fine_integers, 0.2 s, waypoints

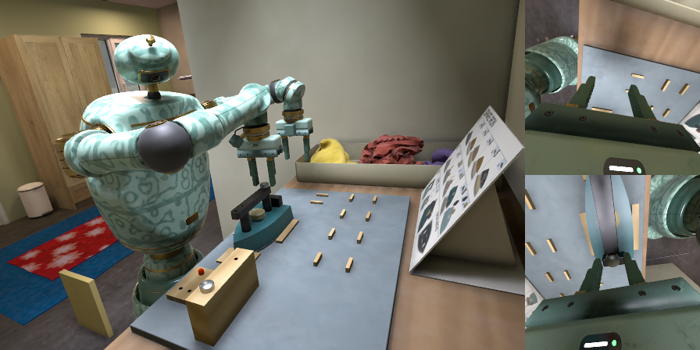R 439 11 953, 0 1 -100, -100 -8 0, 38. L 439 251 952, -1 0 -100, 100 -1 -1, 60. Base. Camera 824 -659 1226, -48 82 -31, 88 46 -13
43864,1059,95279,-23054,21217,70,3812,43908,25104,95232,-22266,-22116,64,5997,0,0,0

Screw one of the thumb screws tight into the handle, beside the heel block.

43779,1070,95226,-27452,15138,-29,3812,43906,25097,95228,-22264,-22116,62,5997,-5,8,3
